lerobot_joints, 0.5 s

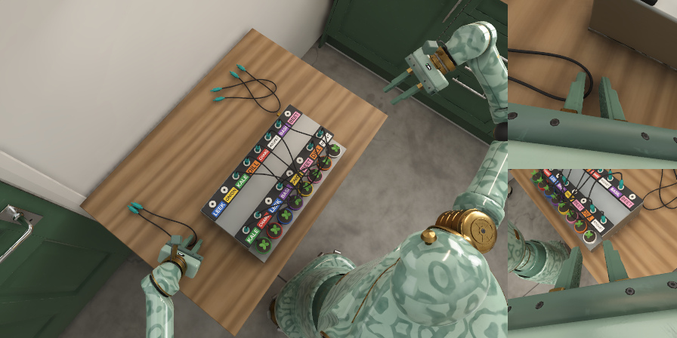R joints 113 78 -69 93 -86 113 -83, 474 -358 279, 19 68 -71, 96 -28 -1, 30. L joints 104 73 -105 104 -77 52 -62, 532 292 16, 28 -58 -76, -90 -44 0, 20. Torso joints 225. Base. Camera 364 261 1030, 22 -24 -95, -63 -77 5
{"right_j1.pos": 113.4, "right_j2.pos": 78.1, "right_j3.pos": -68.9, "right_j4.pos": 93.1, "right_j5.pos": -86.3, "right_j6.pos": 112.9, "right_j7.pos": -83.0, "right_grip.pos": 28, "left_j1.pos": 104.0, "left_j2.pos": 73.2, "left_j3.pos": -105.1, "left_j4.pos": 104.1, "left_j5.pos": -77.3, "left_j6.pos": 51.9, "left_j7.pos": -62.0, "left_grip.pos": 19, "t1.pos": 224.5, "forward.pos": 0.0, "left.pos": 0.0, "turn_left.pos": 0.0}

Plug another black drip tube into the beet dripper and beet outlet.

{"right_j1.pos": 113.4, "right_j2.pos": 78.0, "right_j3.pos": -68.9, "right_j4.pos": 93.0, "right_j5.pos": -86.3, "right_j6.pos": 112.9, "right_j7.pos": -83.1, "right_grip.pos": 28, "left_j1.pos": 103.7, "left_j2.pos": 73.1, "left_j3.pos": -105.1, "left_j4.pos": 103.9, "left_j5.pos": -77.1, "left_j6.pos": 51.8, "left_j7.pos": -62.2, "left_grip.pos": 9, "t1.pos": 224.5, "forward.pos": 0.0, "left.pos": 0.0, "turn_left.pos": 0.0}
